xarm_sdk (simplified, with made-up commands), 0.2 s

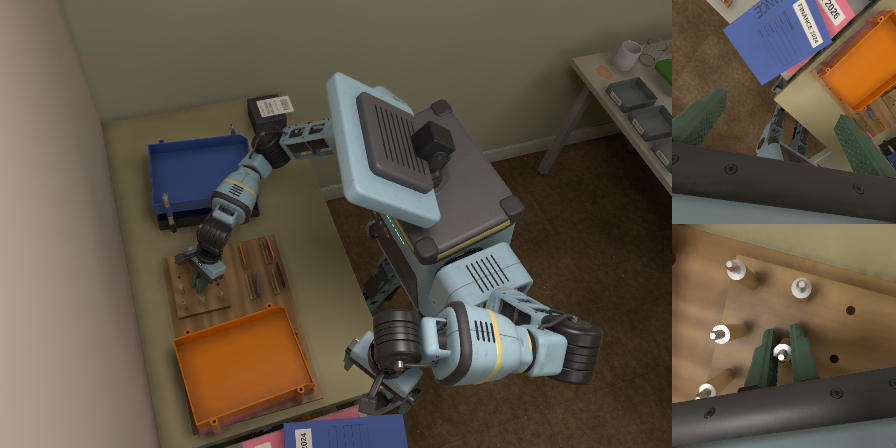R 555 -215 42, 38 15 -91, 36 -93 0, 14. L 358 371 569, 1 -1 -100, 45 -89 1, 110. Base. Camera 649 627 1611, -29 -47 -83, -91 42 8
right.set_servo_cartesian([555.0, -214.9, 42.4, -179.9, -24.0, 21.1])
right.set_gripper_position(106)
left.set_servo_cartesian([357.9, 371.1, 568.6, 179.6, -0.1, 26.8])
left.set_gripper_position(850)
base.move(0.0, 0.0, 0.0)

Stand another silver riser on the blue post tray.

right.set_servo_cartesian([555.4, -215.9, 68.9, -179.9, -24.1, 20.6])
right.set_gripper_position(0)
left.set_servo_cartesian([357.8, 370.9, 568.5, 179.6, -0.1, 26.8])
base.move(0.0, 0.1, 0.0)
